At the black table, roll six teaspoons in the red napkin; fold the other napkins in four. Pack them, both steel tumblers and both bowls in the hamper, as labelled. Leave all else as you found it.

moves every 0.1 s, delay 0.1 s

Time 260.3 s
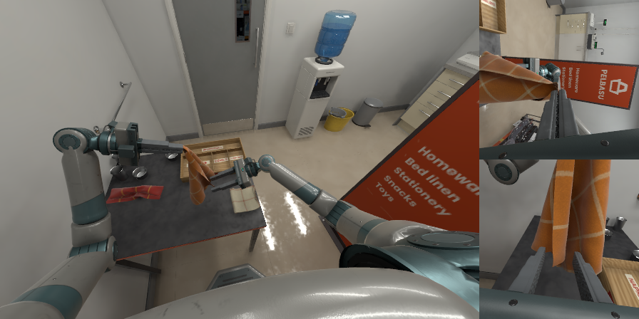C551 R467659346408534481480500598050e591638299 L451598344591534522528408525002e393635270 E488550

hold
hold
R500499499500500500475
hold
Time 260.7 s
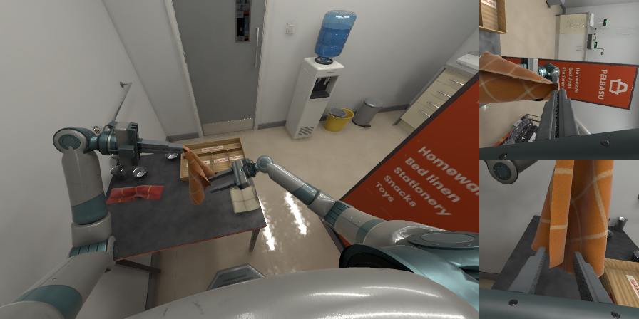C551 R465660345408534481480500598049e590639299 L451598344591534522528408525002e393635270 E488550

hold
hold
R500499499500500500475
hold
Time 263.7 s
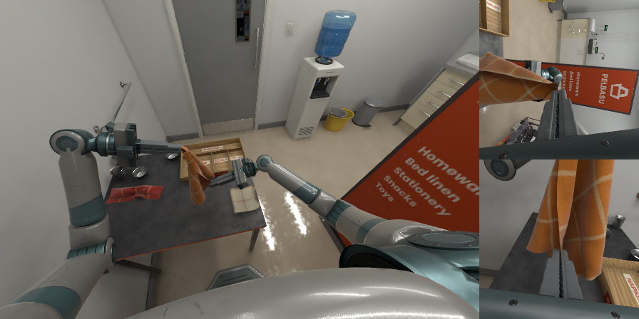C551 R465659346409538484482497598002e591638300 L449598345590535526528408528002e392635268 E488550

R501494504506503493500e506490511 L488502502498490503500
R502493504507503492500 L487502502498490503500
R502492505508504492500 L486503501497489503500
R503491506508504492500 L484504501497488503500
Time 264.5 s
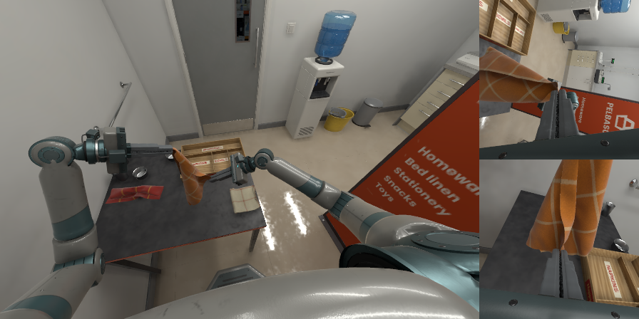C551 R466655350416555499488484598002e594633306 L440601347578544545526412540002e387636261 E488550

R504487508510505489500 L480507502497485504500
R504486508510505489500 L479507502497485505500
R503485508510505489500 L479508503497484505500
R503484508510505489500 L479509503497484505500
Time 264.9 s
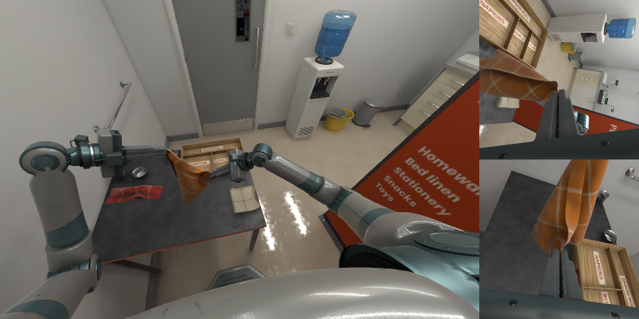C551 R467651353424564510492475596002e592631310 L433603348567549556523415547002e385636257 E488550

R503484508510505489500 L479510503496484504500
R503483509510506489500 L479510502496484504500
R503483509510506488500 L479511502496484505500
R502482509511506488500 L480511502497484505500
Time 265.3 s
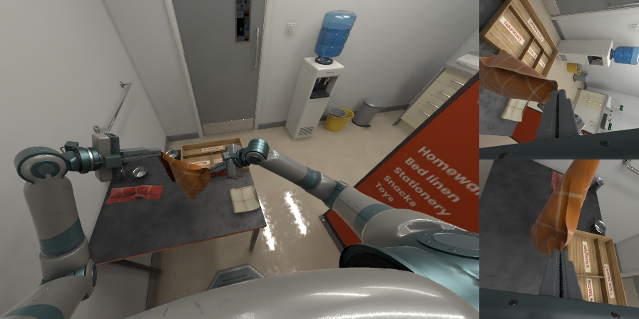C551 R468646356434571522493465593002e588628315 L425606349554554565518418554002e384637254 E488550

R501481509511506489500 L481512503497484505500
R501481508511505489500 L481512503497483505500
R500481508510505489500 L483512503496484505500
R500481507510505489500 L484511503496484504500
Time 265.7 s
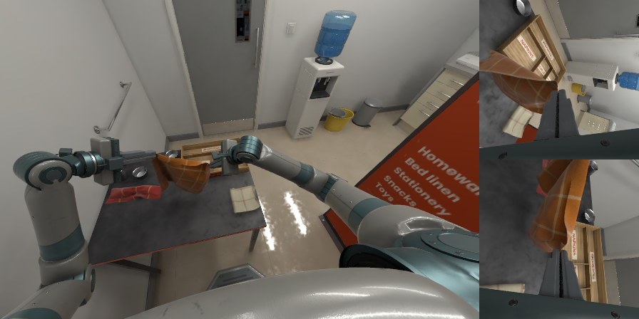C551 R469640360445576535494454589002e581625321 L419611350538559571512421560002e384638251 E488550

R499482507510506489500 L485511503496485504500
R499482507510506489500 L485511504497485504500e510505505
R498483506509505489500 L486510503497485505500
R498484506509505490500 L487510503497486504500
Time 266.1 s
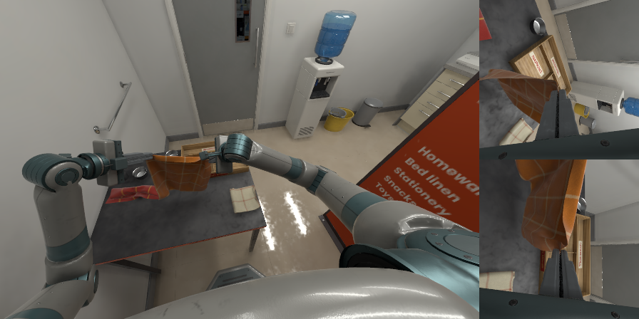C551 R468634362458577547493445583002e572622327 L413615352522564574504424565002e386639252 E488550

R498485506508504491500 L488508503497486504500
R498485506508504491500 L489508503497487504500
R498487505508504491500 L490507503497488504500
R497487504508504492500 L491507502498488504500
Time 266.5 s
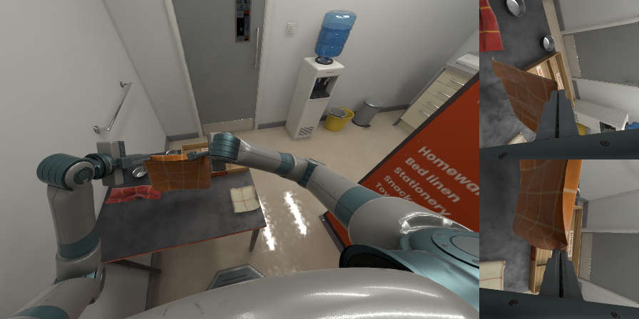C551 R467629365469576557491438578002e563617332 L408618353507567574496426568002e389640254 E488550

R497489504507504492500 L492507502498489503500
R497489503506504493500 L494506502498490503500
R498490503506503494500 L494504502498491503500
R499491502505503495500 L495504501498492502500
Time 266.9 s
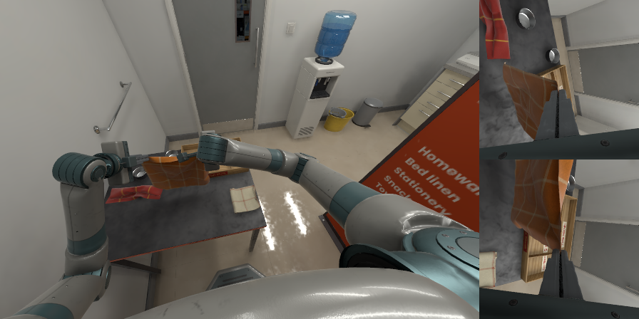C551 R466625366479574564488433573002e555613335 L405621354495569572490428569002e392641256 E488550

R500493502505502496500 L496503501498493502500
R499494501503502496500 L498502501499495501500
hold
R500497500
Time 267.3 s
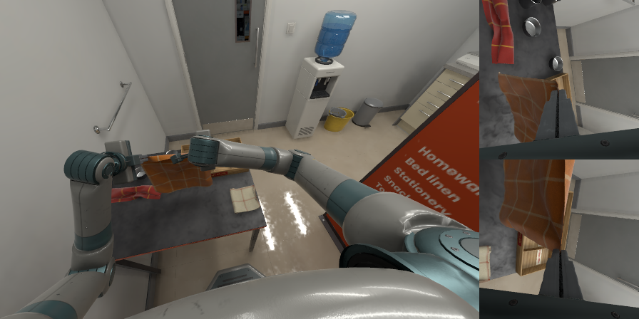C551 R465623367485571569486430570002e551611337 L403622355487571570486429569002e394641258 E488550

R501499500501500500500 L500499499
hold
R502499499
hold
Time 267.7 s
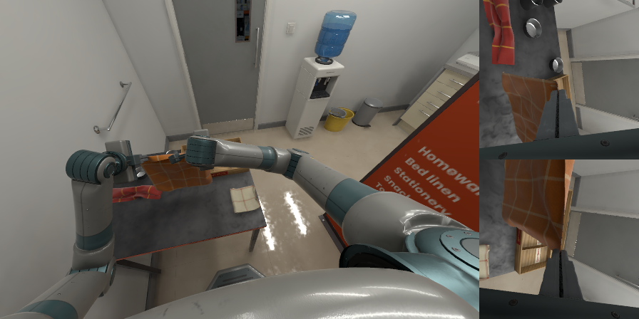C551 R465622368486571569486429569002e550610337 L403623355486571570486429569002e394641258 E488550

hold
hold
R502499499 L502499500
hold
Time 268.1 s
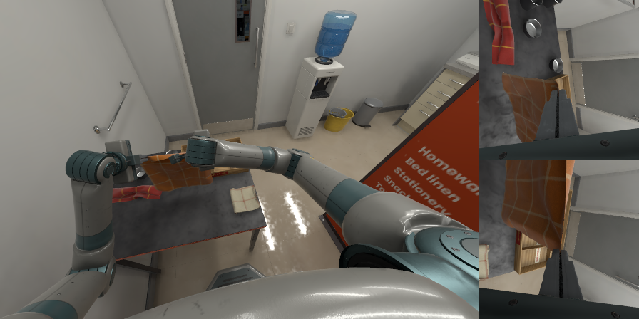C551 R465622367486570570486429569002e550610337 L403623355486571570486429569002e394641258 E488550

hold
hold
hold
hold
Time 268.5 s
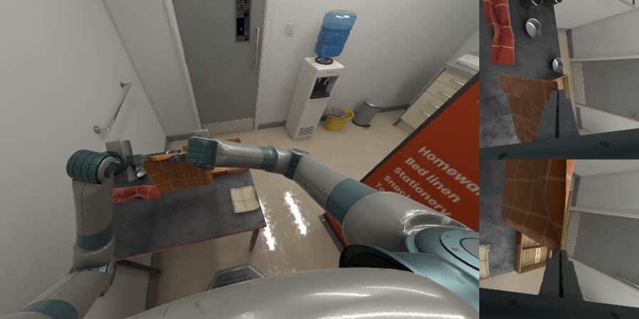C551 R465622367486571570486429569002e550610337 L403623355486571569486429569002e394641258 E488550

hold
hold
hold
hold
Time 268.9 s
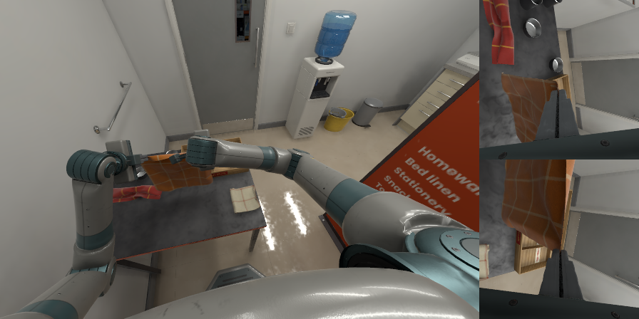C551 R465622367486571570486429569002e550610337 L403623355486571570486429569002e394641258 E488550

hold
hold
R501503502 L501503502
R501507506 L500507506
R501513510 L499512510
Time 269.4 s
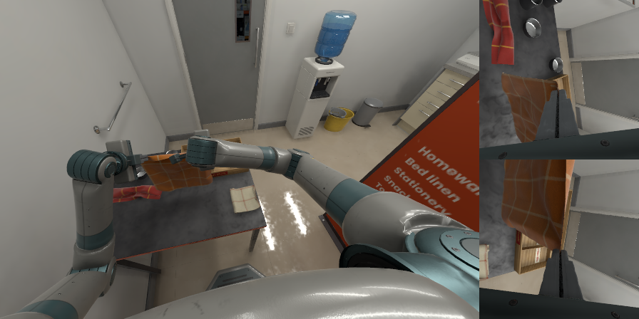C551 R465623368486570570486429569002e550610337 L403623356486571569486429569002e394641258 E488550

R501517513 L499515513
R501520512 L499519513
R501522510 L499521510
R502523504 L500523504e503506487
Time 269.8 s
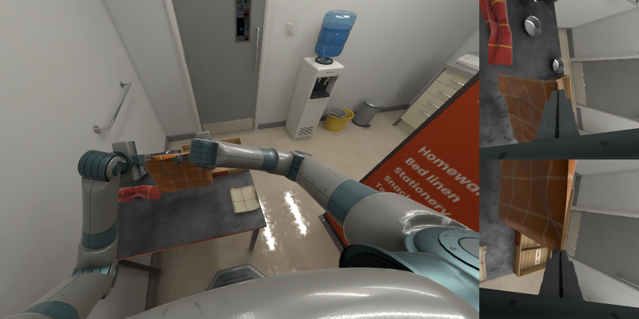C551 R465629372486571569486429569002e552612336 L403629360486571569486429569002e396642257 E488550

R502524497 L501524498e502507482
R503525490 L502525491e503508477
R504526485500500500500 L503526486e504509474
R505525481499500500500 L504525481499499500500e505509472
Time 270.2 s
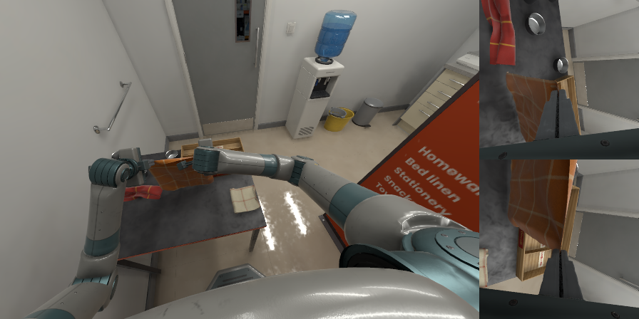C551 R466637372486570570486429569002e555616333 L403638360486571569486429569002e397644251 E488550

R505524478 L505524479
R505523477498500500500 L506523477
R506523476 L506523476499500500500
R506522476 L506522475498500500500
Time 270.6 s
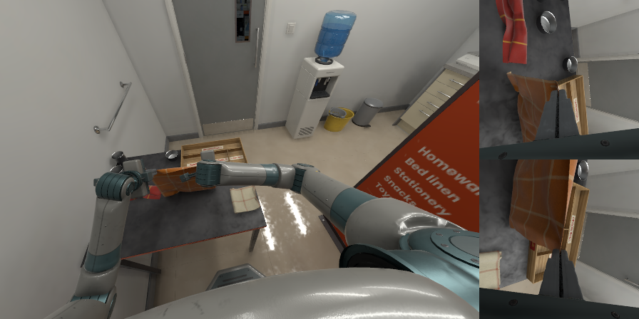C551 R467646365486571569486430570002e557621329 L404646353486571569485430570002e398648241 E488550

R506522476499500499500 L506522475
R506522476498500499500 L506522475498500500500
R506523476 L506523476
R506522476498500500500 L505522476498500500500e502502470
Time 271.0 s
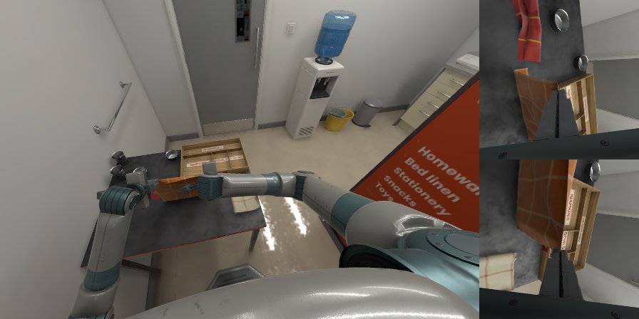C551 R469654357487573567485431571002e558626325 L406654345486573567485431571002e400650231 E488550

R506522476 L505522476e502501470
R506523476499500500500 L505522476498500500500e502500471
R505523476499500500500 L506523476e505501470
R505524476498500500500 L506523476498500499500
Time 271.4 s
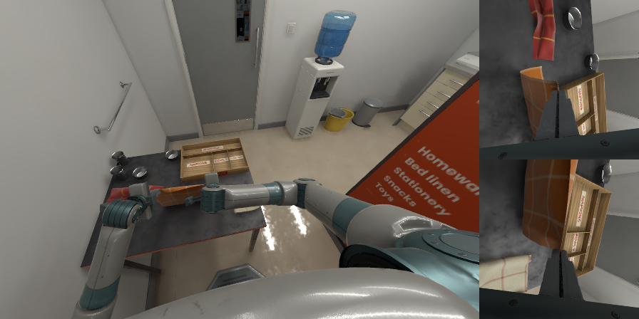C551 R470662349487574566485432572002e560631320 L407662337486574566485433572002e401651220 E488550

R505524477498500500500 L506524477
R506524477498500499500 L505524477498500499500
R506524478498500499500 L505524478498500500500
R506524478 L505524478498500500500
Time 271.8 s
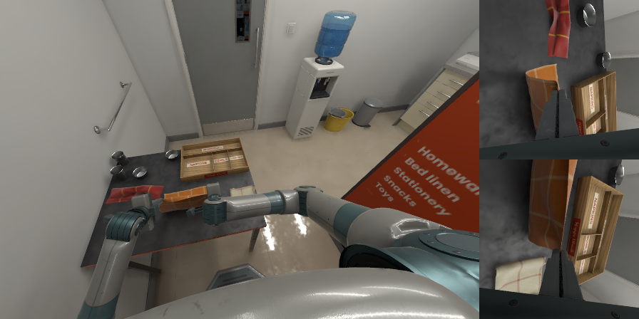C551 R472670342487575565485434574002e562635315 L409670330487575564484434574002e403650210 E488550

R505524478498500500500 L506525477498500500500
R505524477498500500500 L506525477498500500500e505496474
R505524477498500500500 L506524477498500500500e504496475
R505524477498500500500 L505524478498500500500e503495476
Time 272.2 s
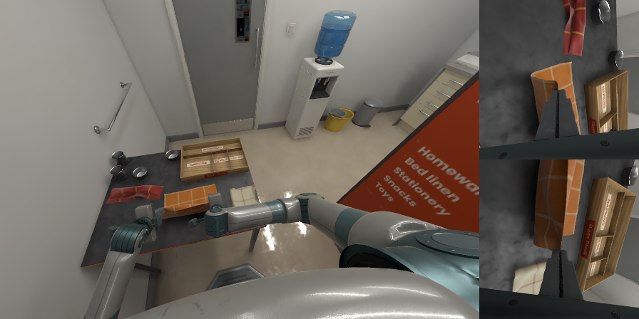C551 R473679335488577563485436575002e563639309 L410679323487577563484436575002e406650201 E488550

R505525478498499500500 L505524478498500499500
R505524478498499500500 L505524478498500499500
R506525478497500500500e504507488 L505524477498500499500
R506524477 L506525477498500500500
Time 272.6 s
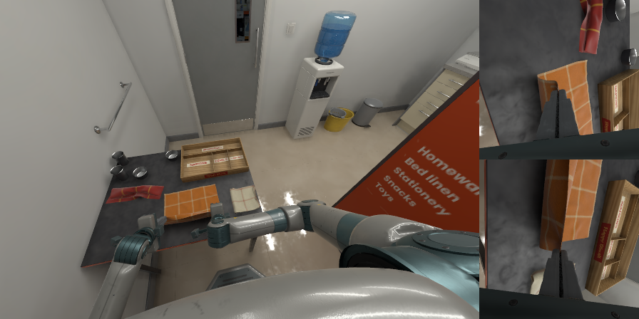C551 R475687328487578561484438576002e565642304 L412687316488578561484438577002e407648193 E488550

R506524477497500499500 L506524477498500500500
R505523478 L505523478498500500500
R505521480498500499500 L505522479497500500500
R504519481498500500500 L504519481e503495487
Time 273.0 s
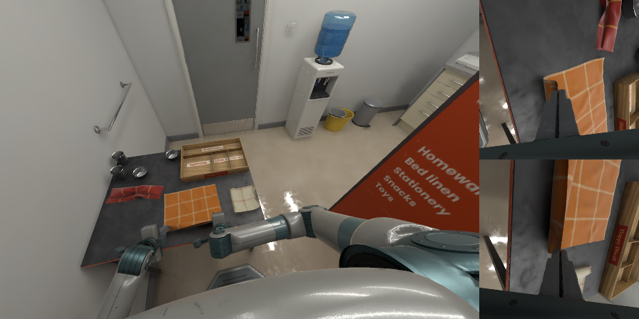C551 R476695320488580559484440578002e567645300 L413696308488580559484440578002e410646185 E488550

R504517483498500500500 L504517484498500500500
R503515486498500500500 L503514486498500499500
R503512488 L503512488
R503509491499500500500 L503509490
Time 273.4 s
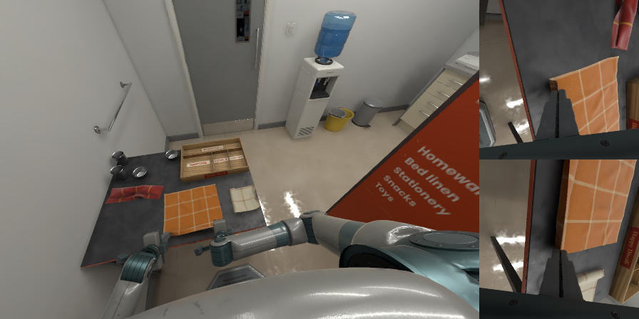C551 R477701315488581557484442580002e567647296 L414702303488581557484442580002e411645181 E488550

R502506493 L502507492499500500500
R502504495
hold
hold
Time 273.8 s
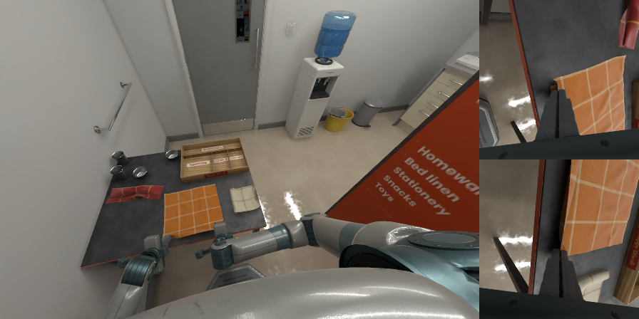C550 R478704313489582557484442580002e568647294 L414704301489582556484443580002e412644179 E488550

hold
hold
L501499499
R500499500
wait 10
R501498499500500500516 L501498499500500500514
R501497498 L501497498
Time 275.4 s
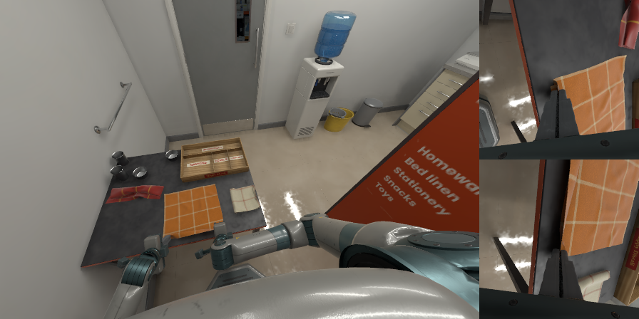C551 R478704313488582557484442580002e568648294 L415704301489582556484443580002e412644179 E488550

R501496498 L501496498
R501496498 L501496498
R501496498 L501496498
R501496497 L501496497
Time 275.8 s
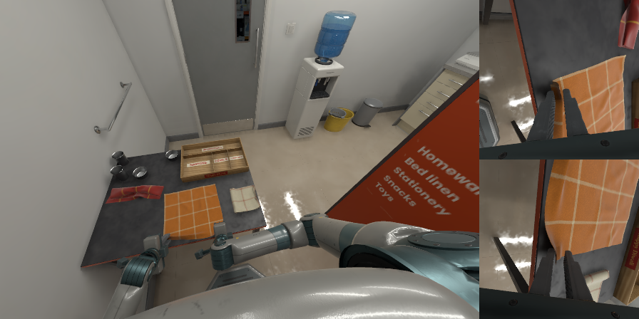C551 R478703313488582557484442580018e568648294 L415703301489582556483443580016e412644179 E488550

R502495494 L502495494
R502494491 L503495490
R503492487 L504494486
R503490485 L504493483
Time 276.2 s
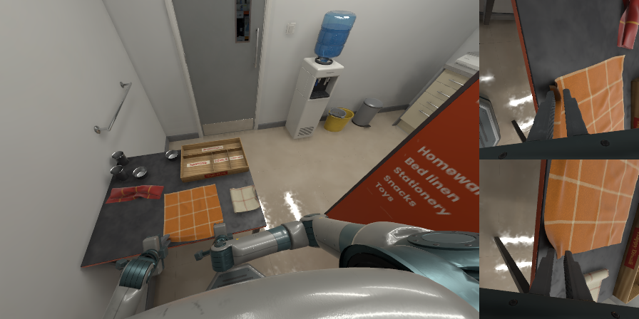C551 R478701311489582556484442580018e568648293 L415702299489582556483443580016e412643177 E488550

R504487486 L504489484e500491485
R503483489 L503485487e498492488
R502479494e496498505 L502481491e496494492
R501477497499500500500 L501478495e496497496
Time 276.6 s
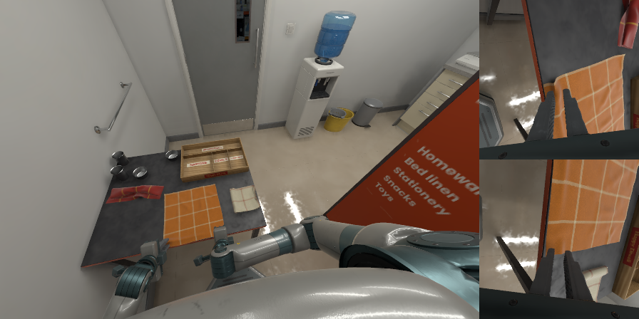C550 R479698307488582557484442580018e568649292 L416699294489582556483443580016e412641172 E488550

R500478501 L501477499e495500501
R499482503498500499500 L500479502499500500500e494502506
R497488506496500499500 L500484505497499500500e494506514
R495493510494500498504 L500489508495499499504e493509522
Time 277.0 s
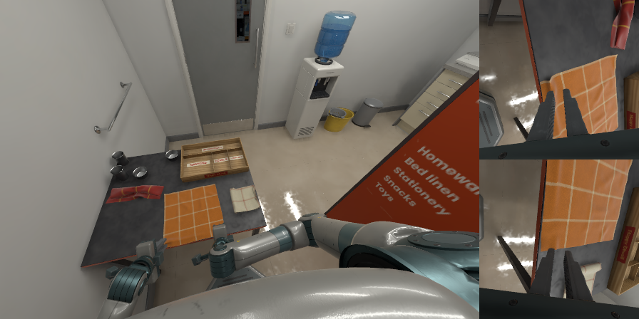C550 R479691307488582555484443581018e566648294 L416692293489582556483443581016e411640172 E488550

R492497515492499498500 L499495513493499498500
R490500518491499498503 L499499517491499498500
R489502520489499498500 L498502521489499498500
R489503521489499498500 L499503522488499497504
